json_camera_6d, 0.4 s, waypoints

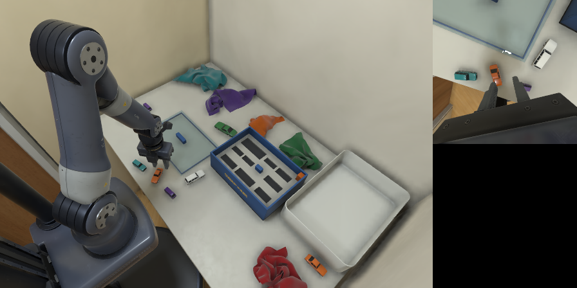R -207 77 947, 1 61 79, 98 15 -13, 36. Base. Camera 1690, -1 -60 -80
{"arm": {"position": [-0.207, 0.077, 0.947], "rotation": [0.201, -0.779, 0.594, 0.979, 0.153, -0.131], "gripper": 0.036}, "base": [0.000, 0.000, 0.000]}

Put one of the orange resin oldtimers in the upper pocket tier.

{"arm": {"position": [-0.237, 0.105, 0.985], "rotation": [0.267, -0.768, 0.583, 0.964, 0.211, -0.164], "gripper": 0.036}, "base": [0.000, 0.000, 0.000]}
